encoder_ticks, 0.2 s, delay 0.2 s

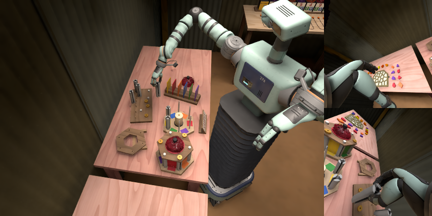R joints 91 101 -111 114 98 -30 18, 426 -392 1129, 1 0 -100, 94 35 1, 22, tips 13 22 104, 21 56 105, 5 57 105. L joints 119 86 -68 86 141 -122 71, 422 341 1529, 0 0 -100, -100 0 0, 81, tips 13 10 103, 18 -89 104, 3 -90 105. Torso joints 411. Base. Camera 791 481 1987, -27 -60 -76, -90 44 -3
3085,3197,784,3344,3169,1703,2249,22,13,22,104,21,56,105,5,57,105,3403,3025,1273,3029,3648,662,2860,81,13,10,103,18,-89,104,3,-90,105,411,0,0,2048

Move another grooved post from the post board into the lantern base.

3099,3266,821,3484,3308,1645,2043,8,14,39,99,19,48,103,5,48,102,3403,3025,1273,3028,3647,662,2860,81,13,10,103,18,-89,104,3,-90,105,411,0,0,2048
